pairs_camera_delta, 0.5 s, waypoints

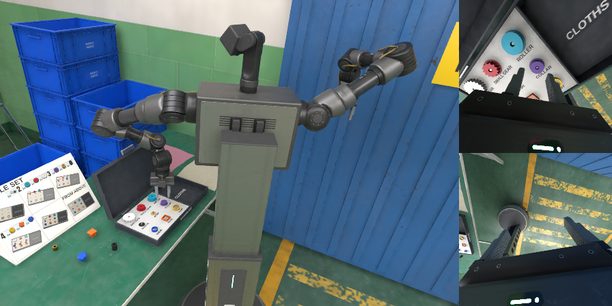R 532 -179 1497, -8 87 49, 100 6 6, 110. L -328 206 1504, -8 86 50, 99 0 17, 44. Base. Camera 1845, 8 -86 -50

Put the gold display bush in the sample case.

R: position x=+0 y=+0 z=+0 | L: position x=-51 y=+34 z=-77 rotation rx=-0.6 ry=+4.6 rz=+1.9 | base forward=+0 left=+0 turn_left=+0.0
